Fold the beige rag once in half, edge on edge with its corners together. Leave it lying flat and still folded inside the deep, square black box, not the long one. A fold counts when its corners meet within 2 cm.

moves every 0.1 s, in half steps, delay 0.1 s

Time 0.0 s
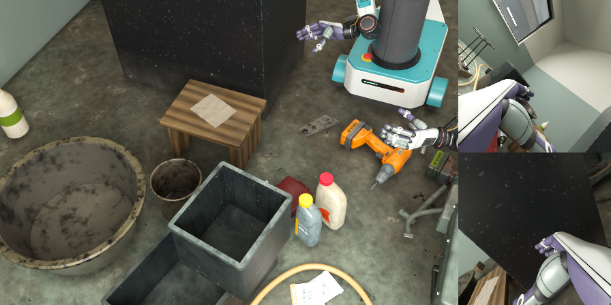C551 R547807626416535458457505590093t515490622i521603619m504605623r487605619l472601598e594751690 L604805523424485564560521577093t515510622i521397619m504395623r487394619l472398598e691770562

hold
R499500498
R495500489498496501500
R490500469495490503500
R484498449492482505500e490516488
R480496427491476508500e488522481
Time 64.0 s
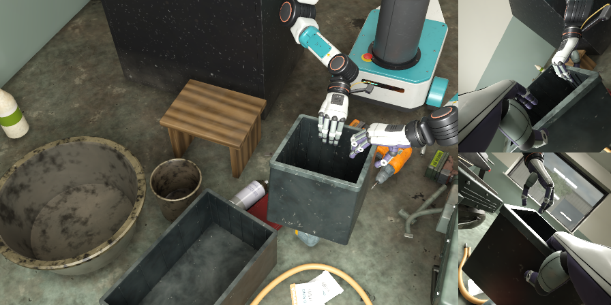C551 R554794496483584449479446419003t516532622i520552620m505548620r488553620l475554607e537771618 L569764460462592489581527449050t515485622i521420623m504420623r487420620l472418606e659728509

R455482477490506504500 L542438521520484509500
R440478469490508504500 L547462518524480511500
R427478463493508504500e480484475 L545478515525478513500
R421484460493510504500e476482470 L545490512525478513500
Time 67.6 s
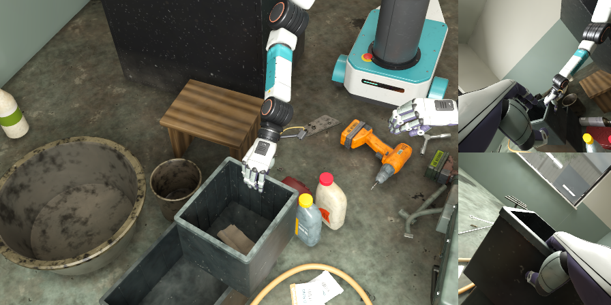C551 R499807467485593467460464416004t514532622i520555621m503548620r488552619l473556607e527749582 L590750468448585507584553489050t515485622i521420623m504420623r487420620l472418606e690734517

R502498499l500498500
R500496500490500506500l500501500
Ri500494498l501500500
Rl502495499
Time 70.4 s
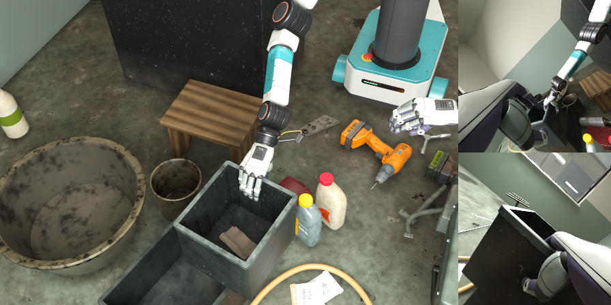C551 R498809465488594470459467415041t515519622i521577622m504574623r488572620l472575608e529746577 L590750469447585507584553489050t515485622i521420623m504420623r487420620l472418606e690734517

Rt500491500i500508500m500509500r500513500l500509498
Rl500506498
hold
Rm500501500
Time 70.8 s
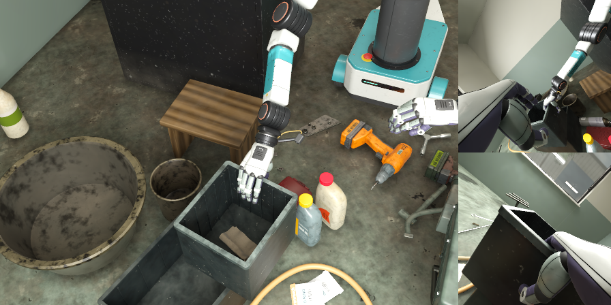C551 R498809465488594469459467415064t515508622i521587623m504586623r488587620l472587605e529746577 L590750469447585507584553489050t515485622i521420623m504420623r487420620l472418606e690734517

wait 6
R500492500
R500476500e484492508
R501458502
R501436502
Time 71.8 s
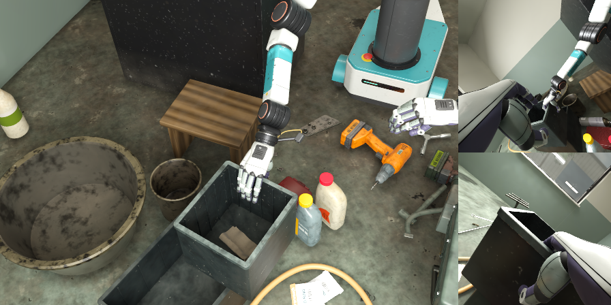C551 R498807465488594469459467415065t515507622i521587623m504587623r488588620l472588605e527745578 L590750469447585507584553489050t515485622i521420623m504420623r487420620l472418606e690734517

R500422500
R498406497
R496400493502500499500
R490398488506500499500
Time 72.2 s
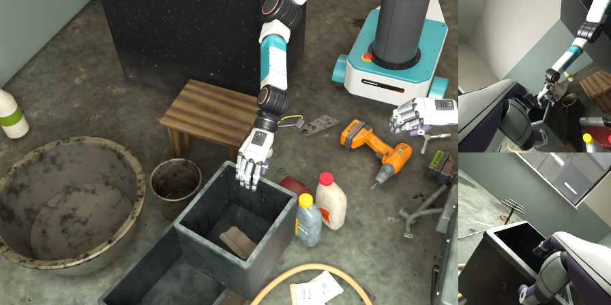C551 R498790465487594469459467415065t515507622i521587623m504587623r488588620l472588605e520742582 L590750469447585507584553489050t515485622i521420623m504420623r487420620l472418606e690734517

R486398481511500495500e479438471
R481400474516500492500
R477408472519500493500
R482426476516498495500
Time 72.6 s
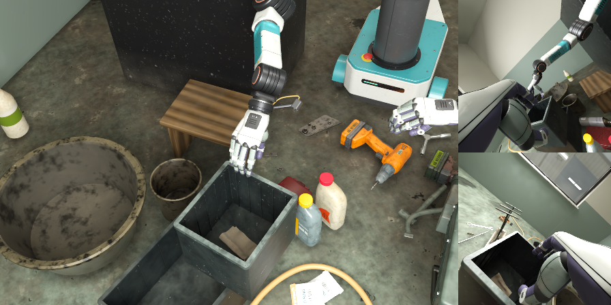C551 R495769461490597477458475413065t515507622i521587623m504587623r488588620l472588605e516730576 L590750469447585507584553489050t515485622i521420623m504420623r487420620l472418606e690734517

R487446482511498495500
R492472491506500499500
hold
hold
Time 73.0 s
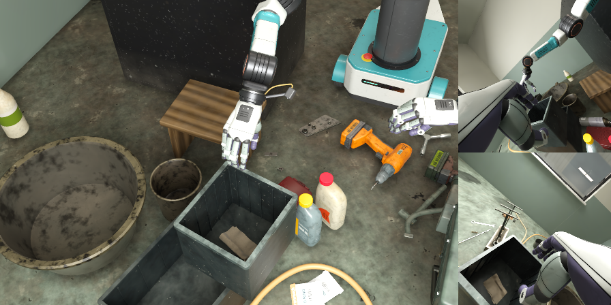C551 R493757457494599486458485410065t515507622i521587623m504587623r488588620l472588605e519718567 L590750469447585507584553489050t515485622i521420623m504420623r487420620l472418606e690734517

hold
hold
hold
R501502502
R502504503
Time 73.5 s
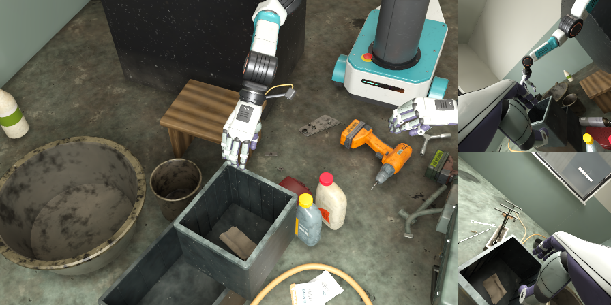C551 R492757457493599486458484411065t515507622i521587623m504587623r488588620l472588605e519718567 L590750469447585507584553489050t515485622i521420623m504420623r487420620l472418606e690734517

hold
hold
hold
hold
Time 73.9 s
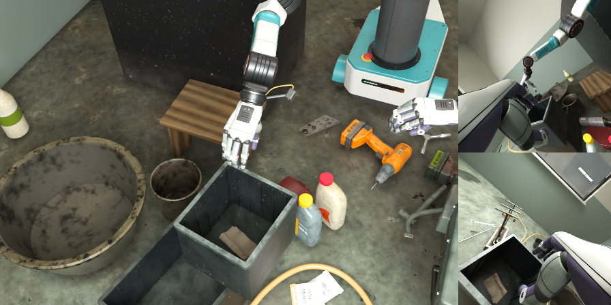C551 R493758457493599486458484411065t515507622i521587623m504587623r488588620l472588605e519719567 L590750469447585507584553489050t515485622i521420623m504420623r487420620l472418606e690734517

hold
hold
hold
hold
